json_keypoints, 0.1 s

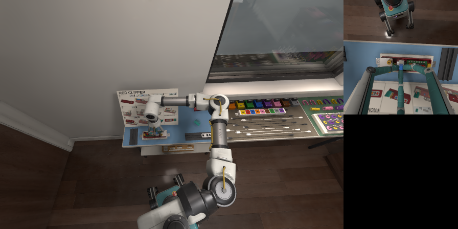R 508 -79 59, -1 0 -100, 73 69 -1, 5, tips 0 -10 199, 9 6 200, -5 3 198. Base. Head -22 60. Camera 103 -32 1009, 46 -19 -87, -38 -92 0
{"arm": {"points": [509.3, -78.7, 178.7, 499.0, -87.5, 58.8, 517.5, -70.0, 58.6], "thumb": [0.0, -10.1, 199.3], "index": [9.4, 6.3, 199.5], "middle": [-5.1, 3.3, 197.8]}, "base": [0.0, 0.0, 0.000], "head": [-0.392, 1.049]}

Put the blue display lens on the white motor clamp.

{"arm": {"points": [510.1, -79.4, 177.8, 500.9, -84.6, 57.8, 515.8, -71.3, 57.8], "thumb": [0.0, -5.7, 197.6], "index": [3.6, 0.1, 196.6], "middle": [-4.3, 2.5, 197.2]}, "base": [0.0, -0.1, 0.000]}
